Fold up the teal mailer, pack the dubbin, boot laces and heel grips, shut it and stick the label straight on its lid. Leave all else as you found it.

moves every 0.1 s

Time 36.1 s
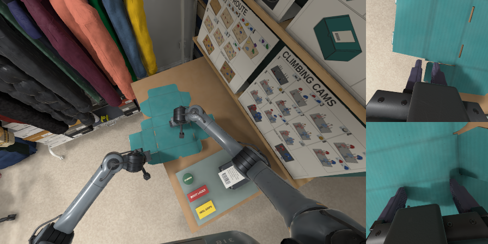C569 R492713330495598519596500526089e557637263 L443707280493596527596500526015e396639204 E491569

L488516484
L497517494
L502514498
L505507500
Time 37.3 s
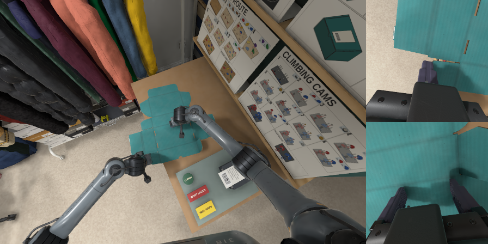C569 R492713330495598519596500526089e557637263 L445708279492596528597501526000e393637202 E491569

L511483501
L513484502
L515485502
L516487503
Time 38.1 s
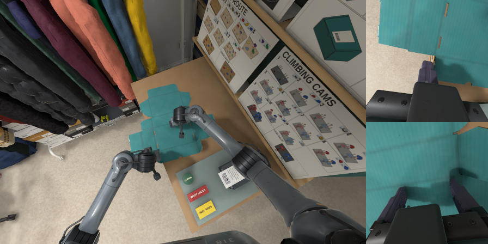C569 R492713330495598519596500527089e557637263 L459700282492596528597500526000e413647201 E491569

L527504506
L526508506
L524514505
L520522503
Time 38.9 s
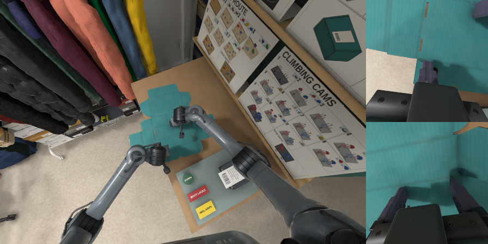C569 R492713330495598519596500526089e557637263 L466701288493596528597499526000e415646212 E491569

L489490500
L497499499500500501500
hold
hold
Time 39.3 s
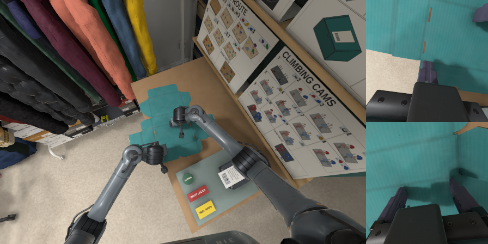C569 R492713330495598519596500527089e557637263 L465700289492596528597500526000e417648210 E491569

hold
L500500498
L494500503499499499500
L479498519497497498500
L464498533496496496500e529506507
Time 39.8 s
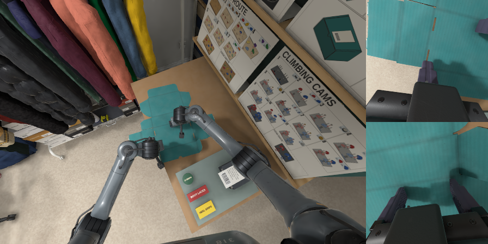C569 R492713330495598519596500527089e557637263 L461700293493596526596499528000e421649210 E491569

L459502538495499492500e526503513
L458506538496503491500e516498522
L459506539499505493500e493492529
L460507540502504498500e470488528
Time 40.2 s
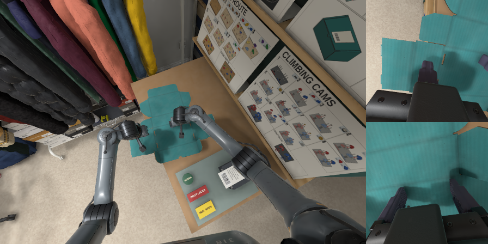C569 R492713330495598519596500526089e556637263 L443702310505598521596489526000e427648219 E491569

L461511540505501508500
L466517536507498514500
L477521524
L488522513502499503500
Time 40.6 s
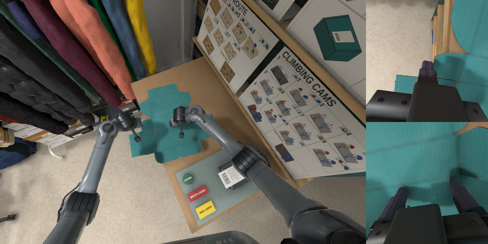C569 R492713330495598519596500526089e557637263 L429709326493596527597499526000e412641228 E491569

L498519505501500501500
L503514500
L506507500
L506502500
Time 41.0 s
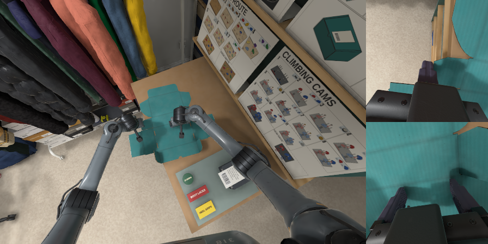C569 R492713330495598519596500526089e557637263 L430714328492596528597500526000e412640230 E491569

L506500500
L505500499
L505496499
L506492500
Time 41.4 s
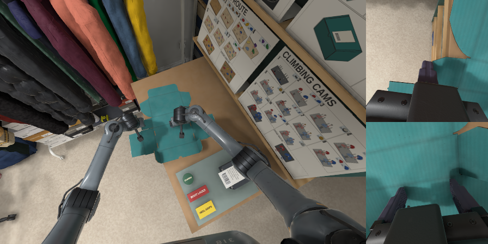C569 R492713330495598519596500526089e557637263 L431712328491596528596501526000e413640231 E491569

L507489500
L508486500
L510484500
L511484501
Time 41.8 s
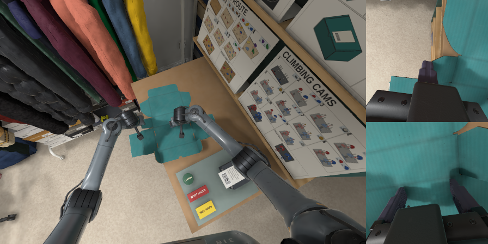C569 R492713330495598519596500526089e557637263 L432706329492596528597501526000e414641230 E491569

L513486501
L515487502
L517488502
L519491503
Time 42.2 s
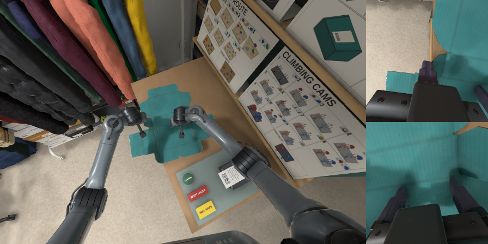C569 R492713330495598519596500526089e557637263 L438699330492596528597501526000e418641232 E491569

L522498504
L525504505
L527505505
L527505506
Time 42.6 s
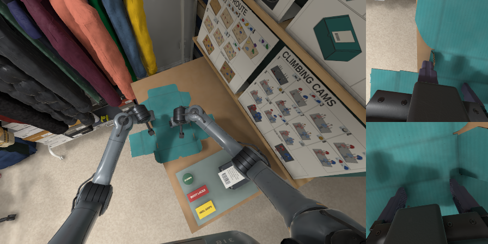C569 R492713330495598519596500526089e556637263 L447700332492596528597500526000e422641235 E491569

L526510505
L522516504
L518523503
L514525502e503494512
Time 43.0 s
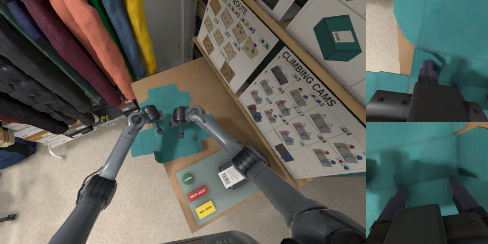C569 R492713330495598519596500526089e556637263 L458708335492596528597500526000e426639240 E491569

L507515500
L502505499
hold
hold
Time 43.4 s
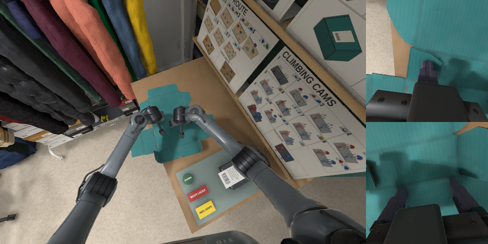C569 R492713330495598519596500526089e557637263 L459710336492596528597500526000e426638242 E491569

hold
hold
L501501497
L502502496
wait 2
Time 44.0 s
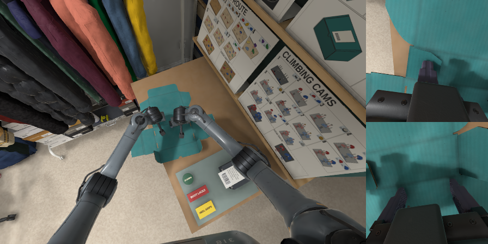C569 R492713330495598519596500526089e557637263 L459710335492596528597500526000e426638242 E491569

hold
L493493505498500500500
L487486512497500499500
L484485516496500499500
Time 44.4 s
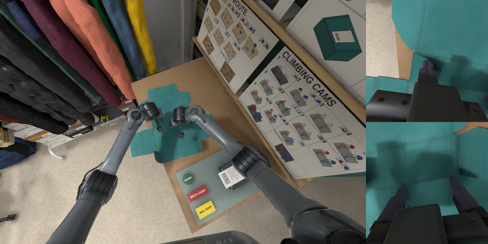C569 R492713330495598519596500526089e557637263 L456706339493596526597500526000e427637244 E491569

L484489516495500499500
L484494519495500499500
L482500518495500499500
L483506508496500499500
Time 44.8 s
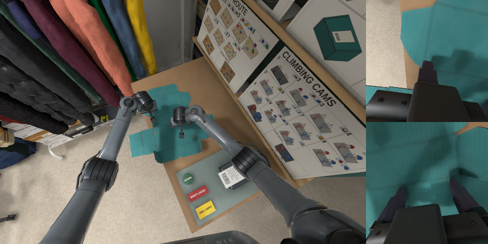C569 R492713330495598519596500526089e557637263 L449704346495598519597500526000e429629254 E491569

L484508497498500499500
L492507487
L499502483
L504497483
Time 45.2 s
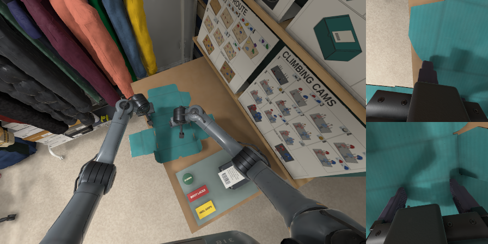C569 R492713330495598519596500526089e557637263 L445705342495598518597500526000e427631252 E491569

L504492486499500500500
L504491485
L505490483
L506490481
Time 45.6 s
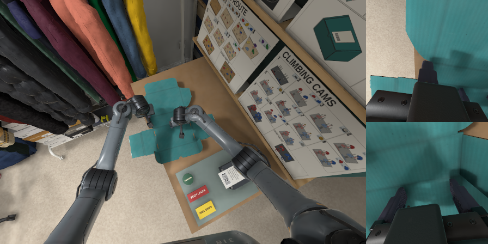C569 R492713330495598519596500527089e557637263 L447700338495598518597500526000e427635246 E491569

L506491479
L506493478
L506495478
L506497477
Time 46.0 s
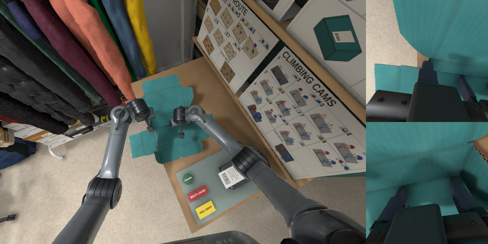C569 R492713330495598519596500527089e556637263 L449695330495598518597500526000e431640240 E491569

L507499477
L507501477
L506503479
L504504486499500500500
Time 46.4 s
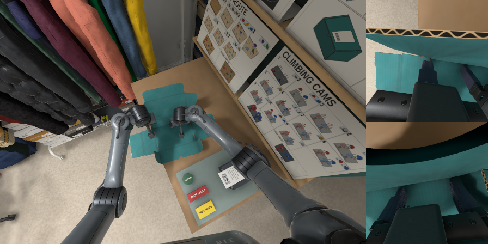C569 R492713330495598519596500527089e557637263 L451695322495598518597500526000e435644232 E491569

hold
hold
L484495487503500502500
L468490476508501504500e480510467
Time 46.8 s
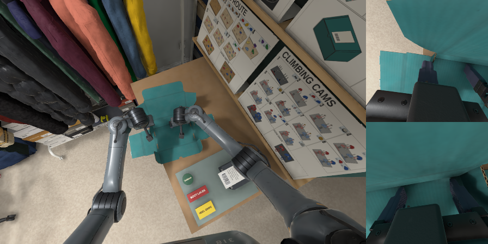C569 R492713330495598519596500527089e556637263 L448694321494598520597501526000e434646229 E491569

L459495468509503501500e475510458
L458502469507505496500e478507458
L457512473503505493500e481503469
L457521479499503494500
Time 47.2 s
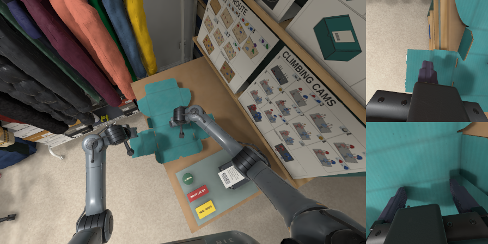C569 R492713330495598519596500527089e557636263 L428695307501595530598493519000e424649212 E491569

L460530484496498501500
L466534488496493507500
L477531492497494506500
L487525494
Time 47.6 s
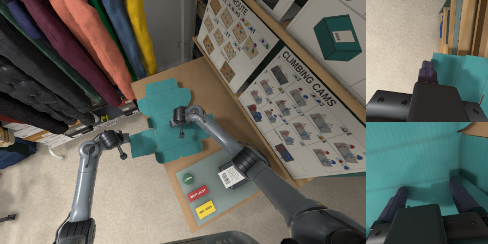C569 R492713330495598519596500527089e557637263 L415707304493597525597500526000e411646207 E491569

L496520497
L501517498
L505510500
L507503501
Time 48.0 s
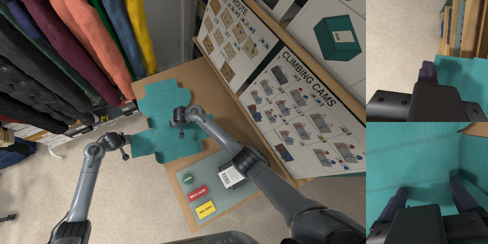C569 R492713330495598519596500527089e557637263 L415714303493597525597500526000e408645206 E491569

L507500501
L509500501
L509497501
L509493501
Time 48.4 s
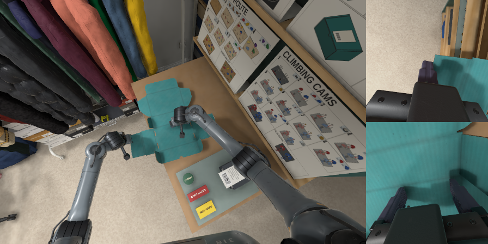C569 R493713330495598519596500527089e557637263 L416713304491597524596502527000e408645207 E491569

L510489501
L511486501
L513484502
L515483502
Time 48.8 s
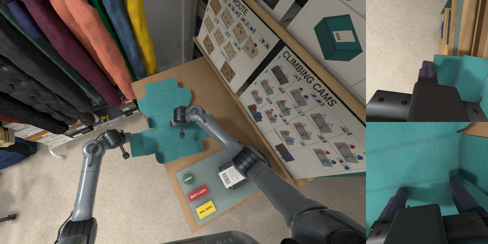C569 R493713330495598519596500527089e557637263 L418706304491597524596502527000e412646207 E491569

L518484503
L519485503
L520488503
L521491504
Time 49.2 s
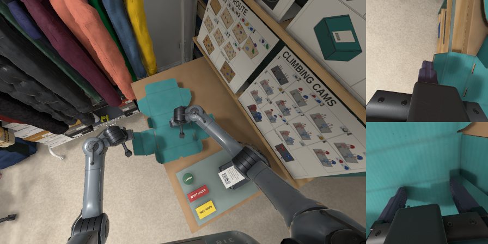C569 R492713330495598519596500527089e557637263 L423699306492597525596501527000e421649209 E491569

L523497504
L524503504
L524505504
L521503504
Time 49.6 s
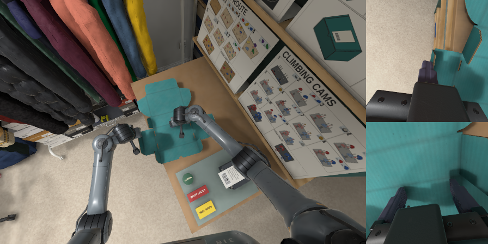C569 R492713330495598519596500527089e557637263 L433699308493597525596501526000e423649212 E491569

L507497500
L490493496501500499500e503501497
L472497491508500496500
L461504488514499493500
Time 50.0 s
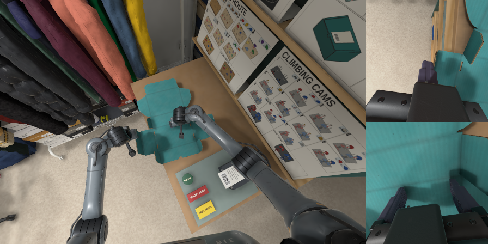C569 R492713330495598519596500527089e556637263 L429698307495595530596497526000e420649208 E491569

L464517487512500489500
L476529492506501485500
L492538497499502483500e494498506
L509540501495503483500
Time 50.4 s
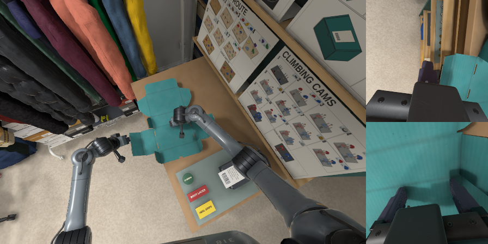C569 R492713330495598519596500527089e557637263 L418709304515591538594475525000e409646200 E491569

L528530506496502487500
L539518509498501492500
L535508507500500496500
L522500504
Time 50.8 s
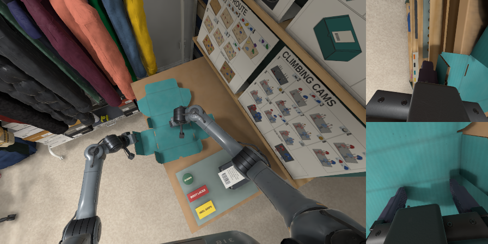C569 R492713330495598519596500527089e557637263 L432717308528589535589462524000e415647208 E491569

L511495500
L508491499
R503512495 L508487499500501500500
L509484500500501501500
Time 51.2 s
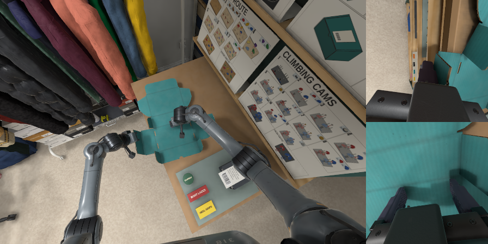C569 R493713330495598519596500527089e557637263 L433712309527590534590464525000e416647208 E491569

L511481500499501503500
L514480501499501506500
L515480502499500508500
L518481503498500508500
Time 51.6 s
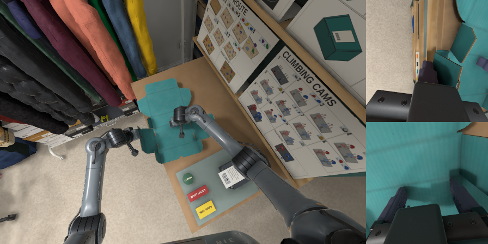C569 R492713330495598519596500527089e557637263 L438703310518593532593473526000e418648210 E491569

L521484504497501509500
L522487504497501509500
L525493504498500509500
L528500504498500509500
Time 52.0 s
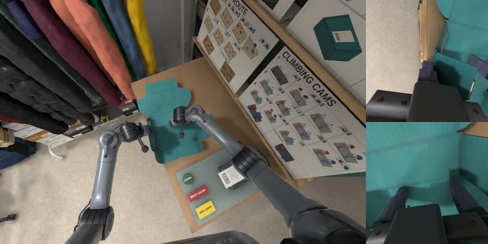C569 R492713330495598519596500527089e556637263 L448699312505596529596487526000e424648216 E491569

L529504503498501508500
L526506502498501506500
L516505500498500504500
hold
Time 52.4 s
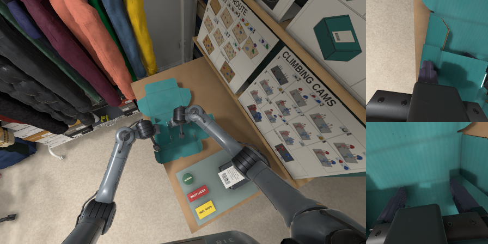C569 R492713330495598519596500527089e556637263 L457700313498596526596495526000e425647221 E491569

hold
hold
hold
L484496479501500501515
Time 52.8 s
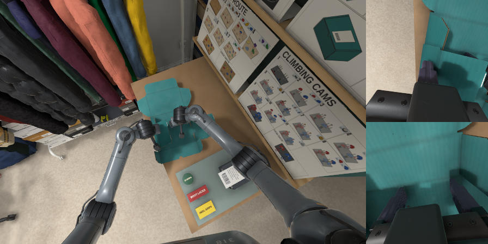C569 R492713330495598519596500527089e556637263 L456700313498596527597495526000e425647221 E491569

L468492458501499503531
L464492447501496503500
L471491448501492501540
L486495446502484496540
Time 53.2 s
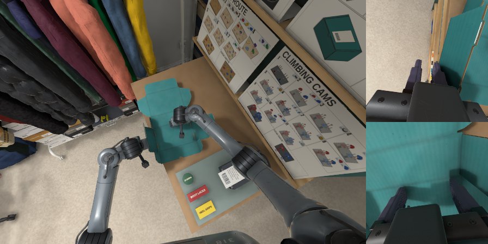C569 R492713330495598519596500527089e556637263 L443696294493596528595497531023e424650199 E491569

L503498446504477490540e477490442
L513500448505474487527e463482446
L517501452504474485523e455475453
L520503456503473485500
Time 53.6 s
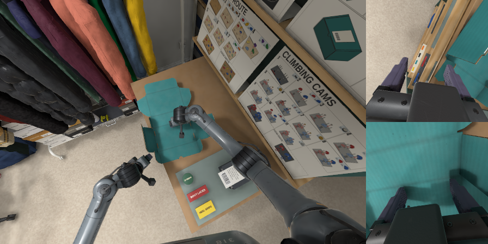C569 R492713330495598519596500527089e556637264 L448696272500594533575479563075e410643176 E491569

L521504463502472486504
L523507470500470488500
L524509477498469491500
L521510483496471495500
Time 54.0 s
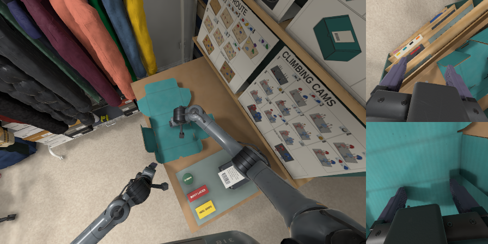C569 R492713330495598519596500527089e556637264 L459699258500595532530469590079e393634177 E491569

L517510487495473499500
L518510489496474499500
L521513490499472496500
L523516492500473493500
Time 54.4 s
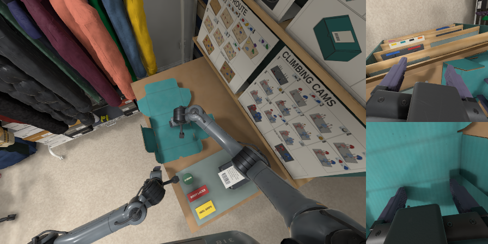C569 R492713330495598519596500527089e556637263 L467704254492596527489472595079e392637197 E491569

L514516503501481494500
L505513511500490497500
L499507514500496499500
L498502511e505503493
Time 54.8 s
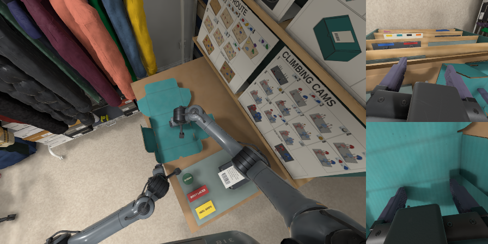C569 R492713330495598519596500527089e556637263 L469709259492596526474472592079e400641196 E491569

L497495510503500501500e493497509
L496491509506500501500
L496489513507500502500
L495489515508501502500
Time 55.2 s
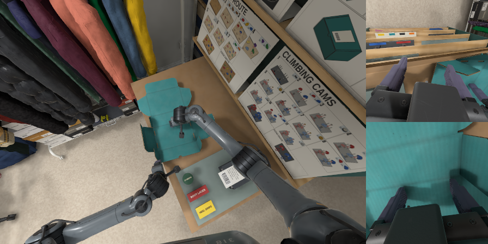C569 R492713330495598519596500526089e556636264 L468705264490593534474464590078e395638204 E491569

L495490519509501502503e491488538
L494493520509500503503
L496496522508500503500
L495498524507500502500
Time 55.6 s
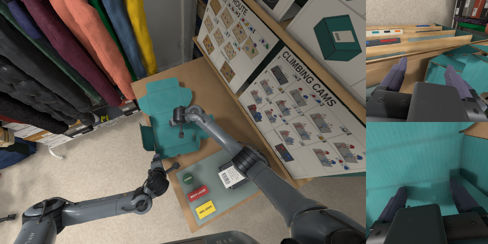C569 R492713331495598520597500526089e556636264 L466701272487588546476452584079e392632222 E491569

L497501521504500501500
L497502519
L497501516500501501500
L496498514502500501500
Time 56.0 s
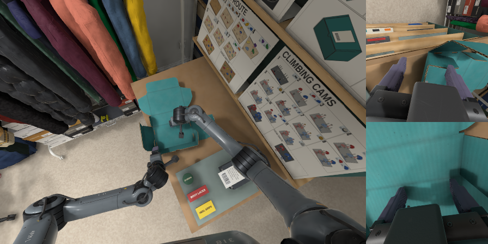C569 R492713331495598520597500526089e556636264 L464700281485585551477447582080e393632224 E491569

L497494516503500501500
L500493517502500501500
L510497517501500500500
L520500516499501499479
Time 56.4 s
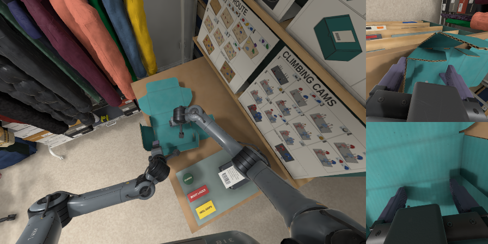C569 R492713331495598520597500526089e556637263 L466698289485583553477445580082e395633226 E491569

L517501513495501498500
L508502507490500497500
L502503504488500497500
L501502506489499496500
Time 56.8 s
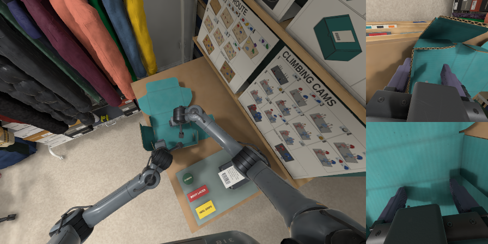C569 R492713331495598520597500526089e556636264 L470699292488590542477456587062e408644212 E491569

L500501507489499496478
L500503504487499496500
L500504502485499495472
L501504499485499495500
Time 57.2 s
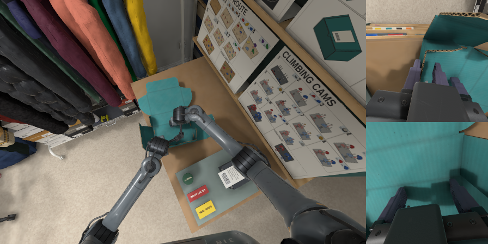C569 R492713331495598520597500526089e556636264 L470701293495598518474481595021e427651203 E491569

L501503498485500496473
L501502497489500497500
L501500498495499498500
L501500498
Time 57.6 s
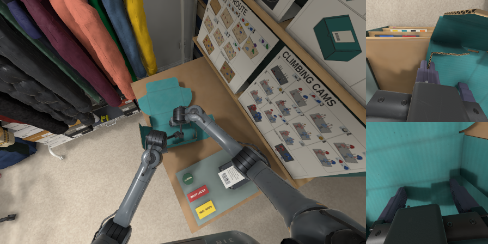C569 R492713331495598520597500526089e556637263 L470701291498600504474496597003e439651204 E491569

L502500497
L502500496
L502500496
L501502497
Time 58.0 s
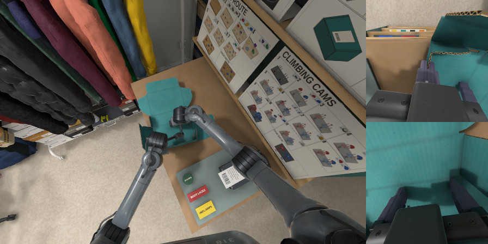C569 R492713331495598519597500526089e556637263 L471701290498600506474494596003e437652203 E491569

L501504498
L501505498
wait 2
R507486495501499499497
R510462497502500501500
